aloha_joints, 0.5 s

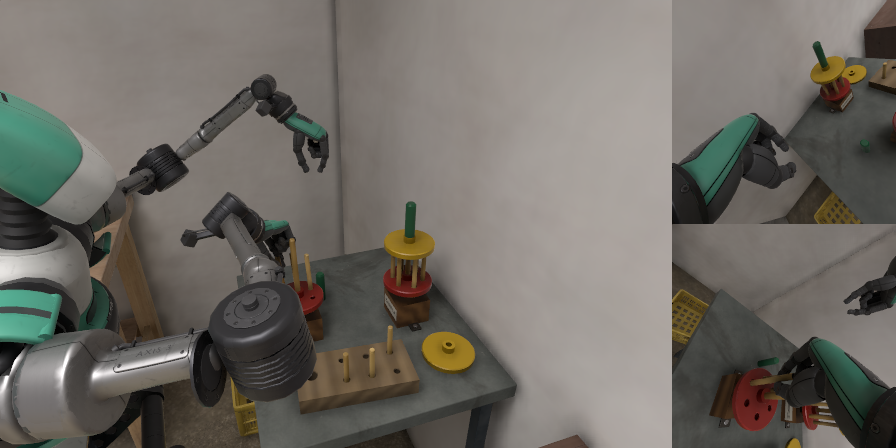R joints 113 26 -92 118 -120 63 -147, 460 87 179, 34 -11 -93, 45 89 6, 0, tips 15 37 124, 16 58 126, 7 44 71, -10 40 63, -21 39 57. L joints 96 51 -48 82 80 -88 -2, 618 284 305, 0 0 -100, -89 46 0, 9, tips 15 -29 124, 16 -64 126, 7 -43 74, -10 -40 66, -21 -39 60. Torso joints 172. Base. Camera 296 -659 687, 32 81 -48, 92 -39 -4
[1.671, 0.898, -0.846, 1.427, 1.402, -1.531, -0.032, 0.10, 0.015, -0.029, 0.124, 0.016, -0.064, 0.126, 0.007, -0.043, 0.074, -0.010, -0.040, 0.066, -0.021, -0.039, 0.060, 1.972, 0.445, -1.613, 2.064, -2.087, 1.094, -2.563, 0.00, 0.015, 0.037, 0.124, 0.016, 0.058, 0.126, 0.007, 0.044, 0.071, -0.010, 0.040, 0.063, -0.021, 0.039, 0.057, 0.172, 0.000, 0.000, 0.000]

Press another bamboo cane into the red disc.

[1.671, 0.897, -0.847, 1.427, 1.401, -1.532, -0.031, 0.10, 0.015, -0.029, 0.125, 0.015, -0.064, 0.126, 0.007, -0.043, 0.074, -0.010, -0.040, 0.066, -0.021, -0.039, 0.060, 1.959, 0.468, -1.617, 2.092, -2.118, 1.078, -2.538, 0.00, 0.016, 0.039, 0.124, 0.016, 0.055, 0.125, 0.006, 0.044, 0.071, -0.010, 0.040, 0.063, -0.021, 0.039, 0.057, 0.172, 0.000, 0.000, 0.000]
